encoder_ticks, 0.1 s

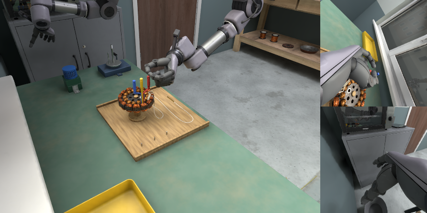R joints 14 15 91 144 102 -51, 499 -438 142, 44 -37 -82, -64 -77 0, 96, tips 15 -12 123, 26 105 124, 5 106 125, -16 106 122, -40 102 103. L joints -50 8 111 -111 -35 -129, 286 306 212, 99 -14 -1, -13 -95 28, 0, tips 15 -35 108, 22 -57 110, 5 -44 74, -11 -40 66, -27 -38 59. Torso joints 518. Base. Camera 614 874 556, -45 -67 -58, -83 56 0
2212,2219,3085,3692,3209,1472,96,15,-12,123,26,105,124,5,106,125,-16,106,122,-40,102,103,1480,2138,3309,785,1652,575,0,15,-35,108,22,-57,110,5,-44,74,-11,-40,66,-27,-38,59,518,0,0,2048

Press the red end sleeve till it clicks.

2212,2218,3084,3691,3209,1472,96,15,-12,123,26,105,124,5,106,125,-16,106,122,-40,102,103,1496,2163,3282,762,1615,571,0,15,-37,108,21,-54,109,5,-44,73,-11,-40,66,-27,-37,59,518,0,0,2048
